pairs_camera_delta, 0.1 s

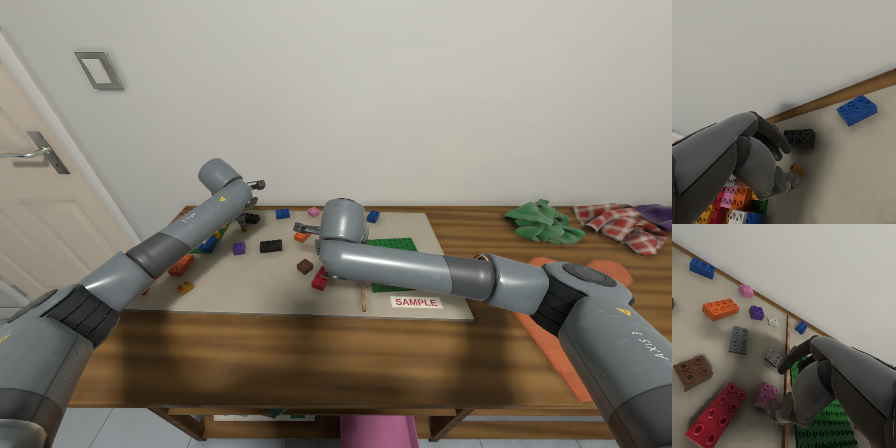R 31 85 610, 0 79 61, 34 -58 74, 26, tips 17 17 124, 26 75 124, 6 44 75, -13 40 67. L -302 -16 749, 0 80 61, 44 55 -71, 28, tips 17 -25 124, 26 -69 125, 6 -69 125, -13 -40 67. Base. Head 3 38. Camera 506, 0 -79 -61

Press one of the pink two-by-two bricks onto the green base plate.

R: position x=-1 y=+12 z=+6 rotation rx=+0.0 ry=-0.4 rz=-0.3 grip=+1 thumb thumb_x=+0 thumb_y=+0 thumb_z=+0 index index_x=+0 index_y=+0 index_z=+0 middle middle_x=+0 middle_y=+0 middle_z=+0 ring ring_x=+0 ring_y=+0 ring_z=+0 | L: position x=+0 y=+0 z=+0 grip=+1 thumb thumb_x=+0 thumb_y=+1 thumb_z=+0 index index_x=+0 index_y=+0 index_z=+0 middle middle_x=+0 middle_y=+0 middle_z=+0 ring ring_x=+0 ring_y=+1 ring_z=-1 | base forward=+0 left=+0 turn_left=+0.0
